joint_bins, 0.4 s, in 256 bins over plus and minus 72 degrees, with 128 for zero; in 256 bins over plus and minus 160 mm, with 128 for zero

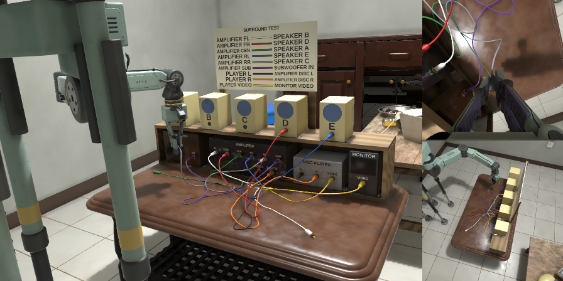R joints -61 88 94 88 -85 -85 -80, 775 179 161, 3 4 -100, -80 60 0, 10. Torso joints 486. Base. Camera -380 -588 562, 85 45 -28, 45 -89 -8

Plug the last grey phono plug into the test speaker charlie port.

140 132 125 133 124 126 157 0 126 128 128 128
